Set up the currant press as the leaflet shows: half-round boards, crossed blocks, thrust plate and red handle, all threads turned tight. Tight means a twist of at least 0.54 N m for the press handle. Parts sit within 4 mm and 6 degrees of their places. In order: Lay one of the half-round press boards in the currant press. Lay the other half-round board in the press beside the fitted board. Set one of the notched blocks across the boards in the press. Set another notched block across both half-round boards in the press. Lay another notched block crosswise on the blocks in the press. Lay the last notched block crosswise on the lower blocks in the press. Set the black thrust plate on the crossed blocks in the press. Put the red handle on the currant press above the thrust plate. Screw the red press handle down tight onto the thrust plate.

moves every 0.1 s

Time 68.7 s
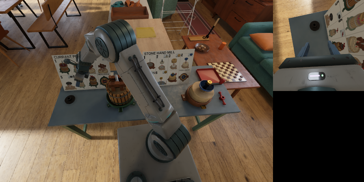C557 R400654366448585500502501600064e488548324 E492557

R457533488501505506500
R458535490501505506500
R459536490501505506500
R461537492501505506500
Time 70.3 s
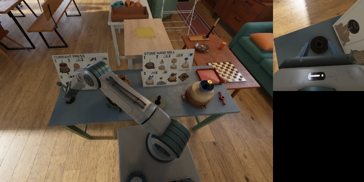C557 R363694359437577510517501599064e462590329 E492557

R493520503500499500500
R496517502
R497513501
R498507500
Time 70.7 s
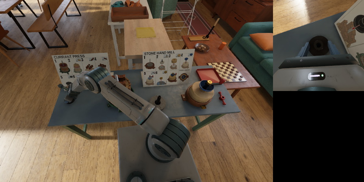C557 R361701360437577510516501599064e460598328 E492557

R499502499500500500460
R500499500500500500460
R501499500500500500460
R501499500500501500465
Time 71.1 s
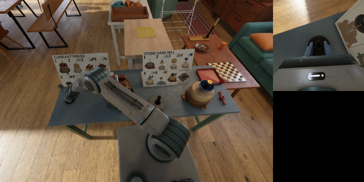C557 R361701360437577510516501599035e460598328 E492557

R502497501
R507490502500499500500
R514481504500498500500
R525471506500497499500
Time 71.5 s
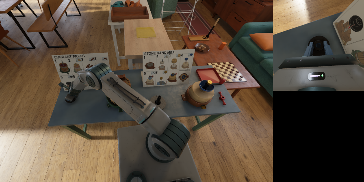C557 R366696361437577509515501599035e462594330 E492557

R533464508499497499500
R537462509499498499500
R538463510500498498500
R538464509500497498500
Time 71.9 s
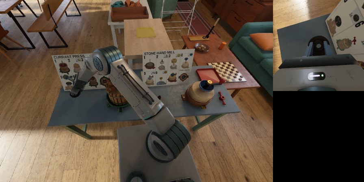C557 R381680365439579507511500599035e474576336 E492557

R538464509499497499500
R538464509499498499500
R538463509500498498500e532467499
R538464509500497498500e532468497
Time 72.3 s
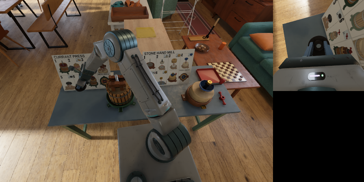C557 R398665369440580504508500600035e489560337 E492557

R539464510499497499500e531470495
R538464510499497500500
R538464509500497500500
R538464510500497500500
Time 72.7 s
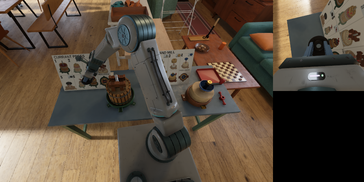C557 R414650373441581501503501600035e502548334 E492557

R538465509500497500500
R539466509500496500500
R540466509500496500500
R542467509499496501500
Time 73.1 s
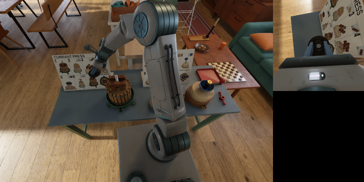C557 R431636378441580498498501600035e515539329 E492557

R543469507499496501500
R544472506500496502500
R546476504500496502500
R549481501500497502500
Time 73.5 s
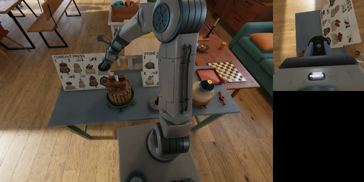C557 R450625380439579495492501600035e527532323 E492557

R550486498500498502500
R548492495499499502500
R543497494499499502500
R533500493
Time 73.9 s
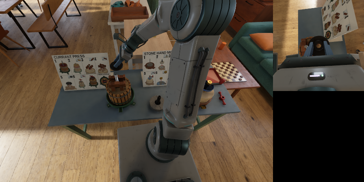C557 R470622379437577493491501600035e535528316 E492557

R522502493500500501500
R511501496500500501500
hold
hold
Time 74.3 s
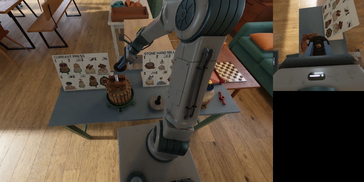C557 R474623377436577493491501600035e538527314 E492557

hold
R494500486
R488501473
R486502470501500500500
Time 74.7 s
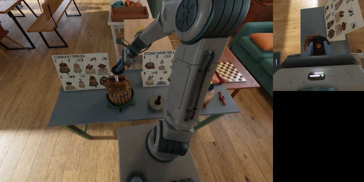C557 R471624370436577494491501600035e537525311 E492557

R489503476
R493503485
R497503492
R499505497
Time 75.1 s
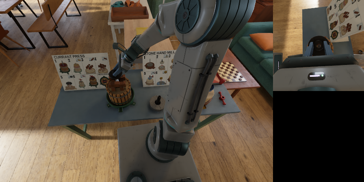C557 R468626364436577494490500600035e535524307 E492557

R500508500
R500512500
R500516500
R501519500
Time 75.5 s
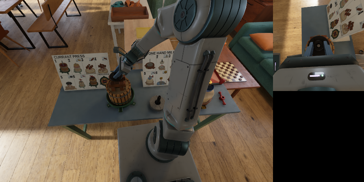C557 R468632364436577494490500600035e536526311 E492557

R501519500
R501515500
R501510499
R501505499
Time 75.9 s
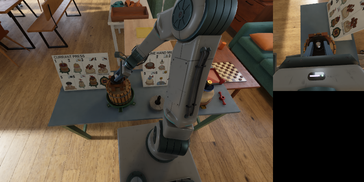C557 R468638364436576494490500600035e536528317 E492557

hold
hold
R500499500500500500500
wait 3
R500500500500500500510
R500501500
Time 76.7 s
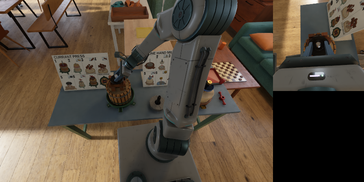C557 R468638364436577494491500600046e536528317 E492557

hold
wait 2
R500499499
R501497500
R502493500
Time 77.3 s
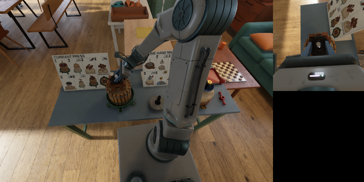C557 R468637364436577494491500600045e537528317 E492557

R504488500
R506481500
R515475499500497499500
R533474497500490497500
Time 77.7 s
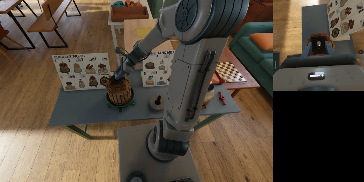C557 R472630364437577493489500599045e537525310 E492557

R550479495501485496500
R559487495501484495500
R561493496501484494518
R562498497501485493500
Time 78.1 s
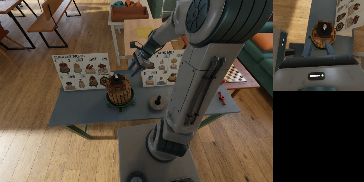C557 R495623362445581481467499594050e540523304 E492557

R563500498502486493500
R563501500503486493500
R563502502503487493500
R563504503503488493500
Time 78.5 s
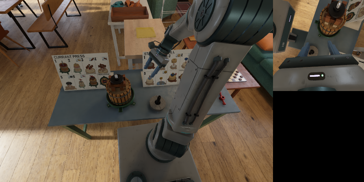C557 R522623363458587475449500586063e545523305 E492557

R563504504503488493500
R562505505504488494500
R562505507504489494500
R563506508505490493500e518506507
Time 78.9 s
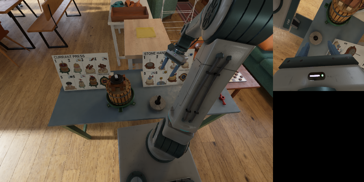C557 R549625366470592475435500576063e550525308 E492557

R562506509505490493500
R562506509505490494500
R561506510506490494500
R561507510506490494500
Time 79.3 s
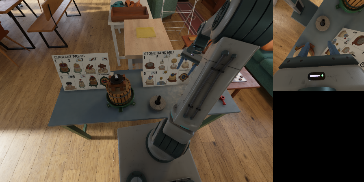C557 R576627370481596479425500566063e558529311 E492557

R561507510506491494500
R561508510506491494500
R561508510507491495500
R560508510507491495500
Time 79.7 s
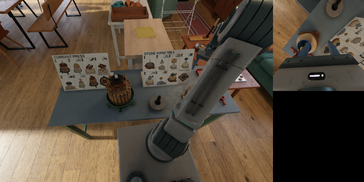C557 R602630375491599486417500555063e568534315 E492557

R560509510507491495500
R559511510507491496500e531519505
R560512510507491496500e533522504
R560512509507491496500e533524504
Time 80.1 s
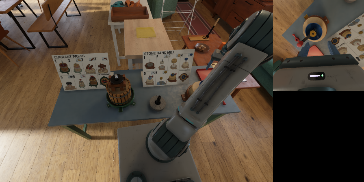C557 R628634380498600495410500543063e580542318 E492557

R558513508506491497500
R558515507506490497500
R558519504506490497500
R556522501505490498500
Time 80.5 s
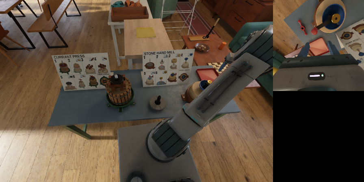C557 R653640383501600504405500530063e595555320 E492557

R552527496504490499500
R546534490503490499500
R539540485501490499500
R528546481498491500500
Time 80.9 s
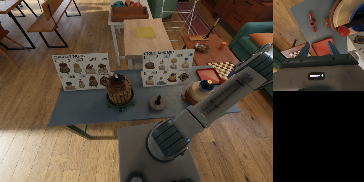C557 R674654379501600507401500515063e608573320 E492557

R518552479497493500500
R509555479496495500500
R503554482496496500500
R500551488
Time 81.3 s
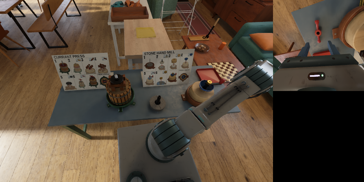C557 R679677370500600502400500507063e614586319 E492557

R499544492499499500500
R499532496499499500500
R499521499
R499509500
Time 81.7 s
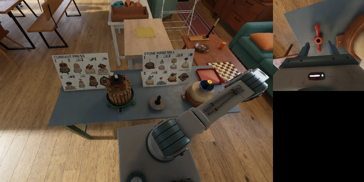C557 R679692368500600501400500505063e616595320 E492557

hold
hold
hold
R501507501
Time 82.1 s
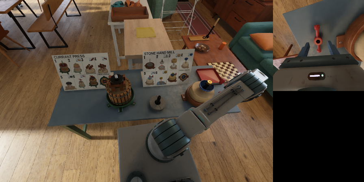C557 R679693368500600501400500505063e616595320 E492557

R501514501
R501519501499500500500
R501519501
R500516500
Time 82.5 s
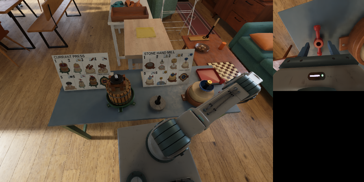C557 R679700368500600500400500506063e617602321 E492557

R500511500
R499506500
R500503501500500500460
R500500500500500500460
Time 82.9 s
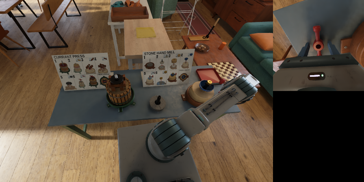C557 R679703369500600500400500506049e617605322 E492557

R500499500500500500460
R500499500500500500490
R500499500500500500490
R500499500500500500490
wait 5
R500498500
hold
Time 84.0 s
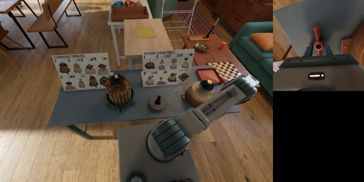C557 R679703368500600500400500506035e617605322 E492557

hold
hold
R500487502500496500500
R501474505500491500500
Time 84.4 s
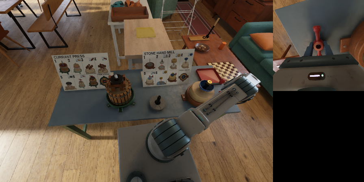C557 R679700369500600500400500501035e616603322 E492557

R503460511500487500500
R503452516500483500500
R501447521500482500500
R498448522500482500500
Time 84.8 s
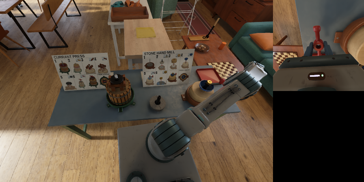C557 R680679377500600500403500476035e615597323 E492557

R494449524500482500500
R489451524500482500500
R482452524500483500500
R477454522500484500500
